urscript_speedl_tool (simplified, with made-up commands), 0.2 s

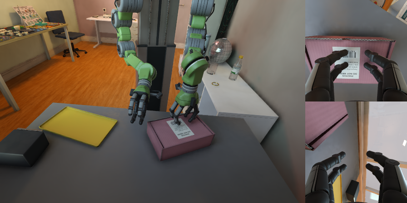R -42 405 466, -14 37 -92, -5 -93 -37, 50, tips 18 -33 147, 18 33 147, -18 33 147, -18 -33 146. L 161 446 519, 0 100 0, 93 0 36, 39, tips 19 28 147, 18 -28 146, -18 -28 147, -18 29 147. Base. Camera 541, 3 57 82, 100 -6 0

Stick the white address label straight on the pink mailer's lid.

right: speedl(in_tool([0.003, 0.000, -0.002, 0.00, 0.00, 0.00]), a=5)
right: rq_move(153)
right: set_thumb([0.000, 0.000, 0.000])
right: set_index([0.000, 0.000, 0.000])
right: set_middle([0.000, 0.000, 0.000])
right: set_ring([0.000, 0.000, 0.000])
left: speedl(in_tool([-0.004, 0.006, 0.030, 0.00, 0.00, 0.00]), a=5)
left: rq_move(174)
left: set_thumb([0.000, 0.000, 0.000])
left: set_index([0.000, 0.000, 0.000])
left: set_middle([0.000, 0.000, 0.000])
left: set_ring([0.000, 0.000, 0.000])
set_base([0.000, 0.000, 0.00])
